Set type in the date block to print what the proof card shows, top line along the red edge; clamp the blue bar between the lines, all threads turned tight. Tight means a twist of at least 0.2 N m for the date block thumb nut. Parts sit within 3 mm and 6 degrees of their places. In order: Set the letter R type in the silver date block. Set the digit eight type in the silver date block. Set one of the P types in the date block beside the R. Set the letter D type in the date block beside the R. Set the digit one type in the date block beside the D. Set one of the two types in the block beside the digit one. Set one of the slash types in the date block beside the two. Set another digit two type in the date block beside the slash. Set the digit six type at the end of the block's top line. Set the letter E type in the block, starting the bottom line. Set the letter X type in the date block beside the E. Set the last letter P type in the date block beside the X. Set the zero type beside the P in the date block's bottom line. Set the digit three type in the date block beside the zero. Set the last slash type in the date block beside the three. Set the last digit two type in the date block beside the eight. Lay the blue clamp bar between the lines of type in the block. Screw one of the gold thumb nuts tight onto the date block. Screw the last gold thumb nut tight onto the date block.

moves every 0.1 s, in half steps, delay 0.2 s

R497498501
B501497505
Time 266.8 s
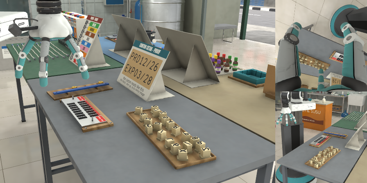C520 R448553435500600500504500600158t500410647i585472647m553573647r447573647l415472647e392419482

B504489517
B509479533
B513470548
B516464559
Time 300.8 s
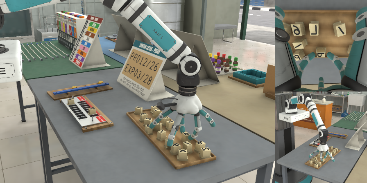C520 R544622479500600500553500585158t500381627i612464629m516521646r431595630l475492647e464496480

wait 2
Rm498498500l502501500
Rl502501500
Rm499498500l502501500
Rm499498500l502501500
Rm499498500l502501500
Rm498498500l502501500
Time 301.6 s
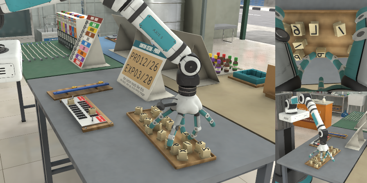C520 R544622479500600500553500585155t500381627i612464629m513517647r431595630l479493647e464496480

Rl502501500
Rm498498500l502501500
Rl502500500
Rl503500500
hold
R497496501m498498500
R497484501l502501500
R497470501l502502500
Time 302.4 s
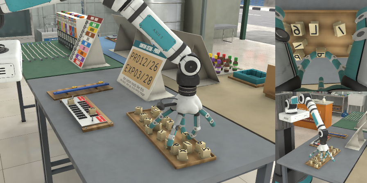C520 R544622479500600500553500585155t500381627i612464629m512516647r431595630l480493648e464496480

R497452501
R492442502500498500500
R470448516500490500500
R443462531500482500500
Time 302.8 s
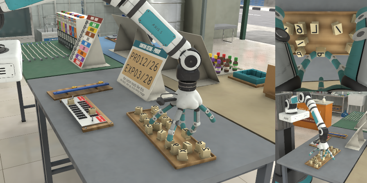C520 R544615479500600500553500585154t500381627i612464629m512516648r431595630l480493649e461489480

R417476547500468500500
R400486555500456500500
R392494559499448502500
R392496559499440502500
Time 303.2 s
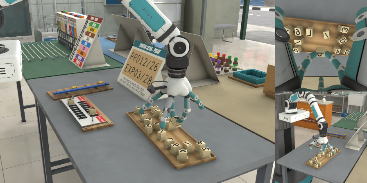C520 R530608487501600500536500593154t500381627i612464629m512516648r431595630l480493649e453474485

R392498559499436502500
R392498559499438502500
R392498559499438502500
R392498559502438501500
